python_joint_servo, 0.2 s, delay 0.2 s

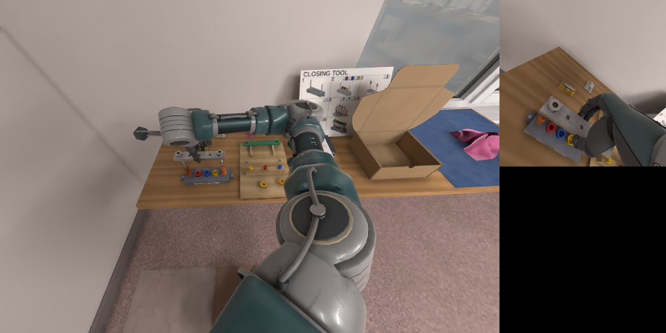R joints 67 64 -65 122 46 -107 97, 479 -305 142, -1 0 -100, 63 -77 -1, 30, tips 15 24 124, 23 69 125, 6 69 126, -10 42 56, -22 42 51. Torso joints 628. Base. Head -54 50. Camera 87 -87 569, 39 -50 -77, -80 -59 -2
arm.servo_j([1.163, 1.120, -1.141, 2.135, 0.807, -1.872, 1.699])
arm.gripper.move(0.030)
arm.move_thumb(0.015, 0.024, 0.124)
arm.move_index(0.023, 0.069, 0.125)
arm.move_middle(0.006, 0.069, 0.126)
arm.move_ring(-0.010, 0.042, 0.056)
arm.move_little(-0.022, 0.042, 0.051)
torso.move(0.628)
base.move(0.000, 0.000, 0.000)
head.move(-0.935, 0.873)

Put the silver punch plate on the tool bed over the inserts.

arm.servo_j([1.160, 1.115, -1.142, 2.130, 0.803, -1.869, 1.699])
arm.gripper.move(0.016)
arm.move_thumb(0.017, 0.046, 0.118)
arm.move_index(0.023, 0.059, 0.123)
arm.move_middle(0.005, 0.058, 0.122)
arm.move_ring(-0.010, 0.043, 0.056)
arm.move_little(-0.021, 0.042, 0.051)
base.move(0.001, -0.001, -0.004)
